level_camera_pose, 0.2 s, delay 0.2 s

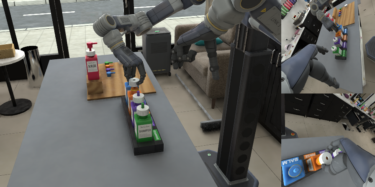R -40 447 967, 1 100 0, 82 -1 -58, 35, tips 15 21 124, 24 71 126, 6 71 125, -10 42 56, -22 41 51. L 135 276 654, 0 100 0, 70 0 -72, 96, tips 15 12 123, 23 -106 124, 6 -106 125, -10 -40 66, -21 -39 60. Base. Camera 627, -2 46 89, 100 3 0
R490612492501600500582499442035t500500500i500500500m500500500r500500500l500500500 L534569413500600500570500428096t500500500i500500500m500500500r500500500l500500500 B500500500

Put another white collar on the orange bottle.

R490615492501600500582499442020t501512498i499494499m500495499 Li499500500l501500500
